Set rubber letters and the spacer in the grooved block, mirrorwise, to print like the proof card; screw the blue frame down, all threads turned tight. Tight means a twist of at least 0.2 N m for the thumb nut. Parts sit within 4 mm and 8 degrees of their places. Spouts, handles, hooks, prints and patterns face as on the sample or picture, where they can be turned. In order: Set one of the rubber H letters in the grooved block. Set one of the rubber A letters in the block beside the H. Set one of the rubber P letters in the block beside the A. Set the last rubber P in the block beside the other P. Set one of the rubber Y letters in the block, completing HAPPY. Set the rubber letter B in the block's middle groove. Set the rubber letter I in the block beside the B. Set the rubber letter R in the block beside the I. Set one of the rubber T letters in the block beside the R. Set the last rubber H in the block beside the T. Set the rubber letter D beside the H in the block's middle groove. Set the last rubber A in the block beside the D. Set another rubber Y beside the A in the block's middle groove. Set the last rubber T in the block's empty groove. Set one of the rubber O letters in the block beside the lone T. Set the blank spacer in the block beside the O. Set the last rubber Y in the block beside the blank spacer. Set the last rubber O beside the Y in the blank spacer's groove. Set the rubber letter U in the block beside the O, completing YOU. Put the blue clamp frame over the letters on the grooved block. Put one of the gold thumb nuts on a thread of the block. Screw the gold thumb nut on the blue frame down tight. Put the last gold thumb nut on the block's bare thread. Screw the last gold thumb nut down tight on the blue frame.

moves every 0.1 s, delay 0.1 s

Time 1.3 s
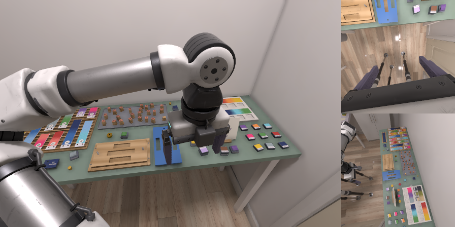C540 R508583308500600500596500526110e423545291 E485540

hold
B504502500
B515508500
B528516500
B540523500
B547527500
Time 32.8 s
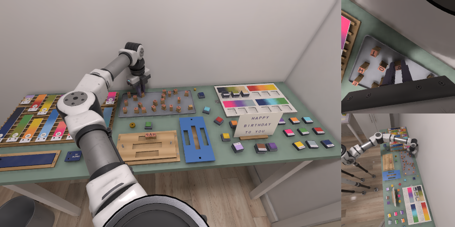C548 R457640408500600500565500576016e439578320 E487548

R500482500
R500477498
R500478496500499500500
R501486490500497500500
R503494482499494500500
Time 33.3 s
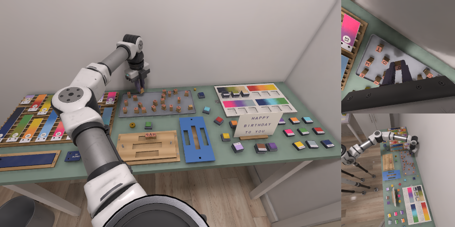C548 R457631407500600501564500576016e438573319 E487548

R504496468499489499500
R506496455500485499500
R507497446500482500500e465498463
R508498444499481500500
R508499443499481499500
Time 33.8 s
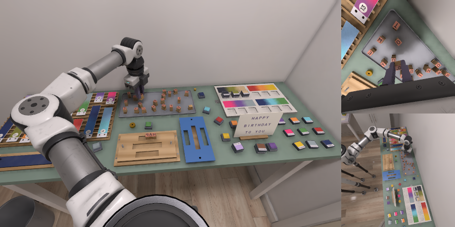C548 R459628389499600501546499589016e424570306 E487548

R508499443499481499500
R508500443499480499500
R508501444499480499500
R507502445499482500500
R507503449499483500500
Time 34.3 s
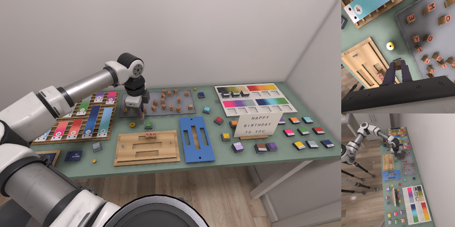C548 R464628358500600501512499599016e411568286 E487548

R506503462500487500500
R504503476500492500500
R501502489499496499500
hold
R500500500
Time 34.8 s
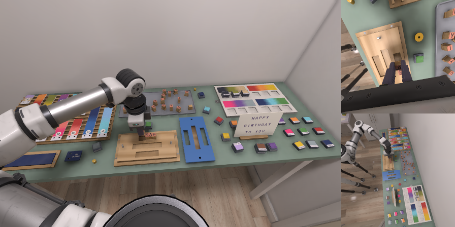C548 R466629341499600501491499600016e406567274 E487548

hold
hold
hold
R500505500
R500510500
R500512500
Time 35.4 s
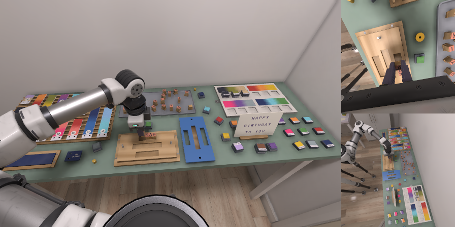C548 R466631341500600500491500600016e406567274 E487548

R500512500
R501510500
R501508500
R501506500
R500505500
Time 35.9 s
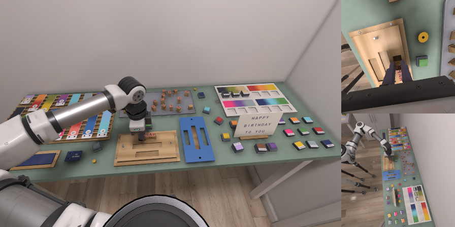C548 R466636341500600500491500600016e406570275 E487548

R501504500
R501503500
R501502500
hold
hold
R500500500500500500510
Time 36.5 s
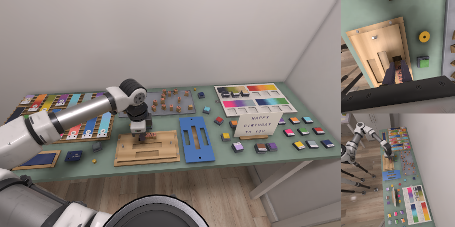C548 R467638341499600500491500600016e406571275 E487548

R500500500500500500509
hold
hold
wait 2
R500497500
R500490500
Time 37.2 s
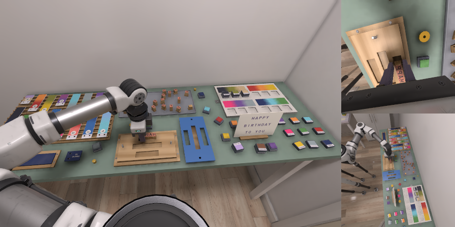C548 R467638341499600500491500600025e406571275 E487548

R500485501
R499485502
R498489506500496500500
R496495512500488500500
R493499522500476500500e504500512
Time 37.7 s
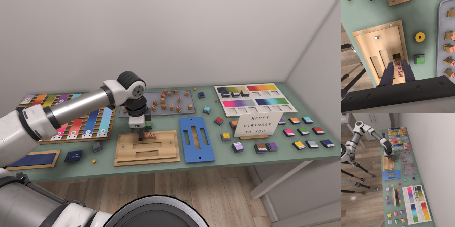C548 R466631342499600500489500599025e407567275 E487548

R489500534500463500500e506501518
R486501543500453500500e510500525
R484503547500448500500e512500527
R484504547501447500500e513501527
R484505546501449500500
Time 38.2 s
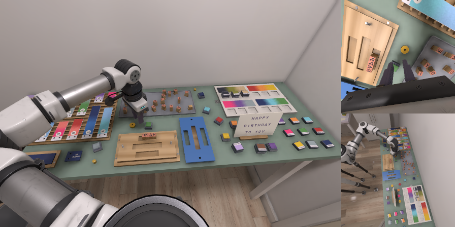C548 R460632360500600499427501568025e411567286 E487548

R486506539501457500500
R491505528501470501500
R495503515501483501500
R498501506
R499500501500499500500
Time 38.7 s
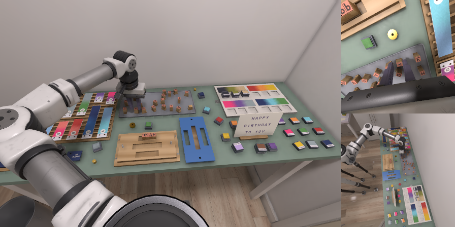C548 R454634378500600500400500507025e417568297 E487548

R500500500
hold
R500503500
R500507501500499500500
R499510501
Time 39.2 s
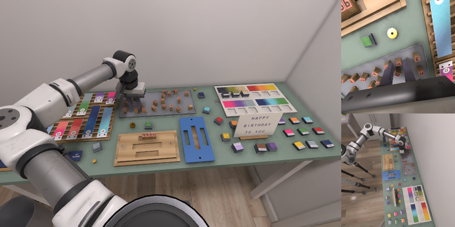C548 R454635378500600500400500506025e417569297 E487548

R500512500
R500510500
R500506500
R500503500501500500484
R500501500
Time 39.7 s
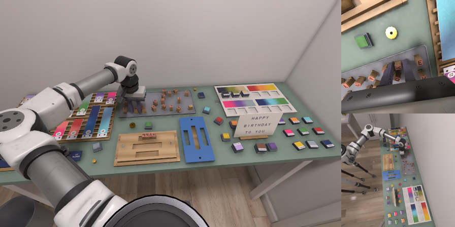C548 R454640378500600500400500505025e417571297 E487548

hold
hold
hold
hold
R500495500500500500493
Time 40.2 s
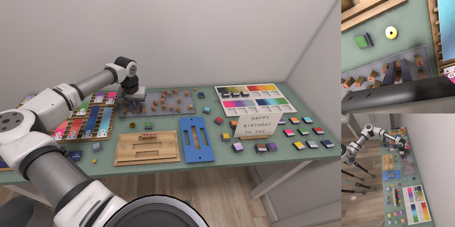C548 R454640378500600500400500505016e417571297 E487548

R500485500
R500478499
R501477498
R502482494499504500500
R502490488499512500500
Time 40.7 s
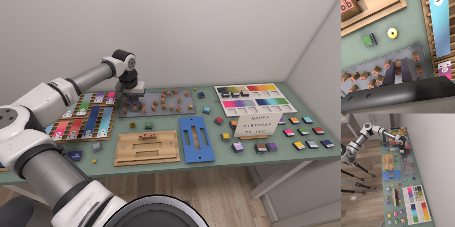C548 R454632378500600501400500505016e417567296 E487548

R504495478500524500500
R508496465500537500500
R510496456499547500500
R511498452499552500500
R511500452499553500500
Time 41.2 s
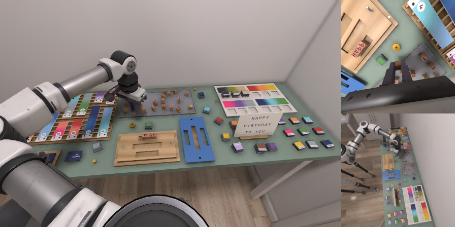C548 R457628363499600500417499555016e412565286 E487548

R511502453499552500500
R509503461499543500500e489509474
R507504473500530500500
R504503485500517500500
R502501494499507500500
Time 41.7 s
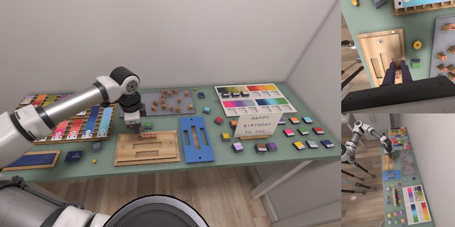C548 R462629342499600501485499599016e406568272 E487548

hold
hold
hold
R499506500
R500511500
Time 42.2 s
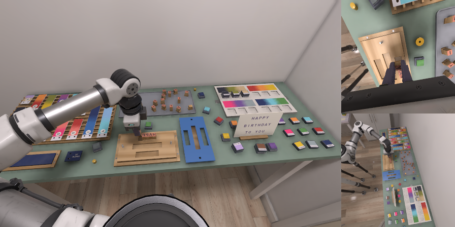C548 R463629340499600500491500600016e406568272 E487548

R501513500
R501512500
R500509500
R500507500
R500506500
